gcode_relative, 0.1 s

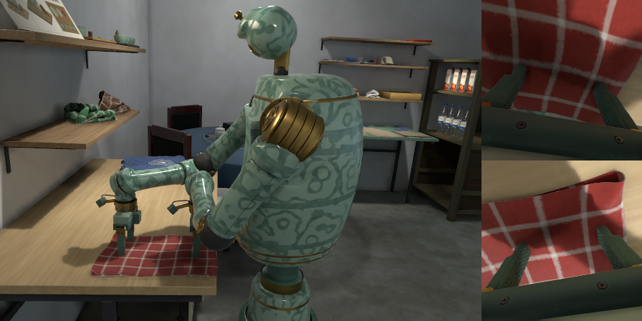R 489 -121 814, 2 1 -100, -1 -100 -1, 90. L 259 -126 814, 1 0 -100, 0 -100 0, 90. Base. Camera 179 956 1397, -4 -96 -26, -100 3 5

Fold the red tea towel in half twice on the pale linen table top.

T1 G91 G1 X-4.7 Y0.3 Z0.0
T2 G91 G1 X-4.5 Y-0.1 Z0.0
